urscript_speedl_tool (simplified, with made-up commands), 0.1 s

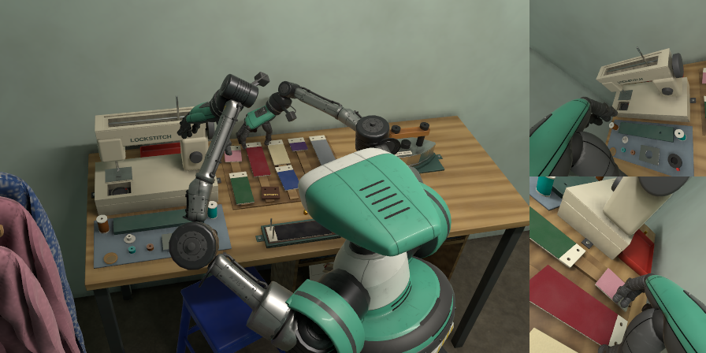R 12 1156 1441, -3 100 3, -98 -2 -22, 61, tips 15 8 125, 24 85 125, 7 85 125, -10 41 66, -21 39 59. L -100 830 1040, 0 100 0, 78 0 -63, 96, tips 15 12 123, 21 -106 124, 4 -106 125, -13 -107 122, -28 -104 102. Base. Camera 1986, 3 67 74, 100 -4 0

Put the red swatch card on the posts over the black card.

right: speedl(in_tool([0.002, 0.000, 0.065, 0.00, 0.00, 0.00]), a=5)
right: rq_move(93)
right: set_thumb([0.000, 0.000, 0.000])
right: set_index([0.000, 0.000, 0.000])
right: set_middle([0.000, 0.000, 0.000])
right: set_ring([0.000, 0.000, 0.000])
right: set_little([0.000, 0.000, 0.000])
left: speedl(in_tool([0.000, 0.000, 0.000, 0.00, 0.00, 0.00]), a=5)
left: rq_move(0)
left: set_thumb([0.000, 0.000, 0.000])
left: set_index([0.000, 0.000, 0.000])
left: set_middle([0.000, 0.000, 0.000])
left: set_ring([0.000, 0.000, 0.000])
left: set_little([0.000, 0.000, 0.000])
set_base([0.000, 0.000, 0.00])
